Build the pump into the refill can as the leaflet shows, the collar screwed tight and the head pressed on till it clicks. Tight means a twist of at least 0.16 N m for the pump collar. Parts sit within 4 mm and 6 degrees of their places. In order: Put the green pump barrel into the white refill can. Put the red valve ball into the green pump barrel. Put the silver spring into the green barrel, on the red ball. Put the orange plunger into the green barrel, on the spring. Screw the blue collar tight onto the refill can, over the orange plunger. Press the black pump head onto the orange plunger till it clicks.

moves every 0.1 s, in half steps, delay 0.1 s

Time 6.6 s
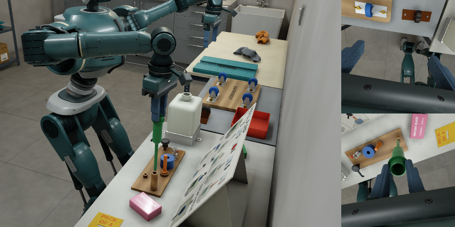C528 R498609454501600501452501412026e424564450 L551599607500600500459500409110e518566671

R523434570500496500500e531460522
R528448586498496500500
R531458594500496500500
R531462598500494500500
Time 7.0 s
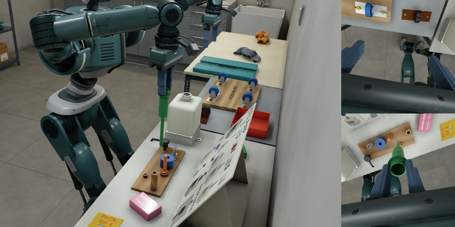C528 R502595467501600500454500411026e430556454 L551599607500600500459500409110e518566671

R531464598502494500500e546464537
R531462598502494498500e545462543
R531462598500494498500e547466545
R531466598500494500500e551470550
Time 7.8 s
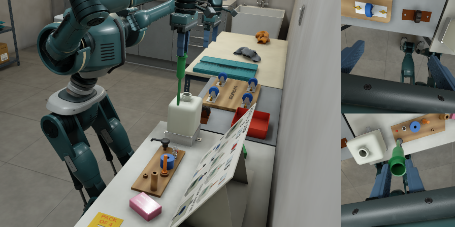C528 R515580510501600500462500408026e451542474 L551599607500600500459500409110e518566671

R533494603502494500500e549488568
R531502594500494500500e545494567
R526506586
R520506562500496498500
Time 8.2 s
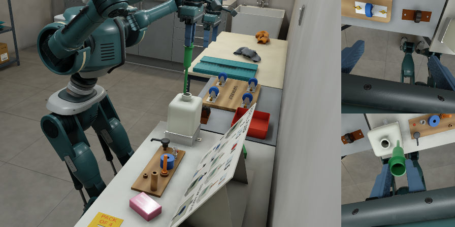C528 R521579532501600500466500406026e461539489 L551599607500600500459500409110e518566671

R511504539
R505502516
R502500504
hold
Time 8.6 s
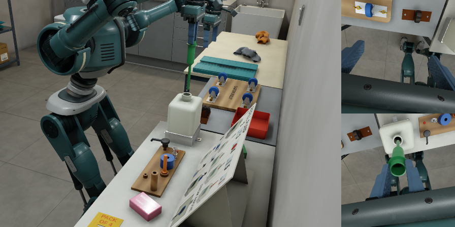C528 R524580541501600500468500405026e465540496 L551599607500600500459500409110e518567671

hold
R498510502
R496524504
R496544502
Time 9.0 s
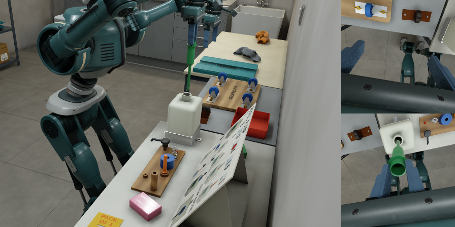C528 R524581542501600500468500405026e465540496 L551599607500600500459500409110e518567671

R496562500
R498576500e507518480
R498580500e509520485
R498578502e511522487
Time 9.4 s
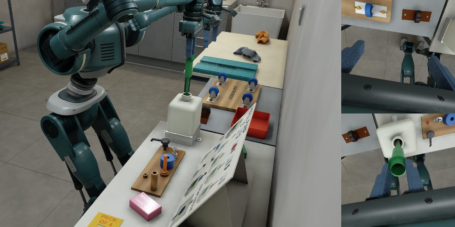C528 R523595542501600500468500405026e467543492 L551599607500600500459500409110e518566671

R500570500e511524489
R500552500e509518493
R500532500e506512494
R500514500e502504498
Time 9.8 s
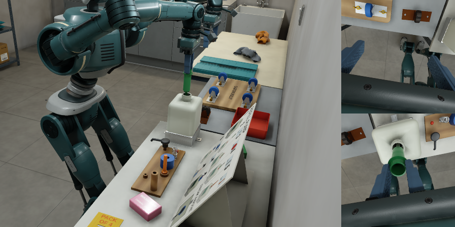C528 R523608542501600500467500405026e469548490 L551599607500600500459500409110e518567671

hold
hold
hold
hold
R502510498
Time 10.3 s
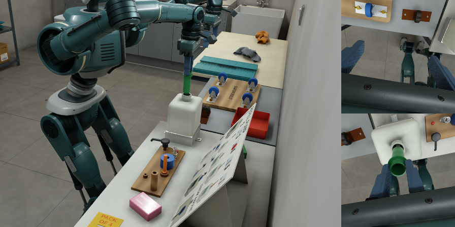C528 R523609542501600500467500405026e469549489 L551599607500600500459500409110e518567671

R504522498
R504538498
R502550500
R500562500
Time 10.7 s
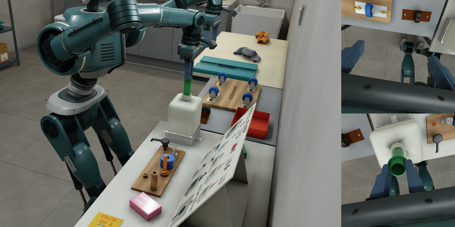C528 R524615541501600500467500406026e470551489 L551599607500600500459500409110e518567671

R500566500
R500556500
R500538502500498500510e508512501
R498520500e502502502
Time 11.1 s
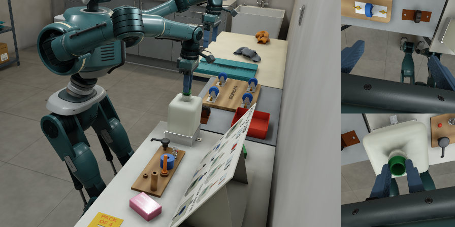C528 R524628542501600500467500405026e473556488 L551599607500600500459500409110e518567671

hold
R500500500
hold
hold
R500488500
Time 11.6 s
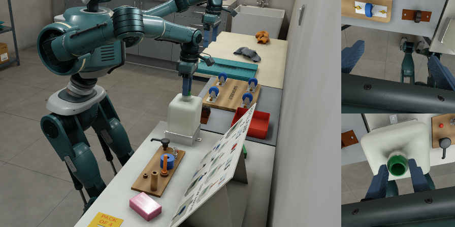C528 R524629542501600500468500405036e473556488 L551599607500600500459500409110e518567671

R498474496500500500496
R496464476
R489464451500500500491
R485480425
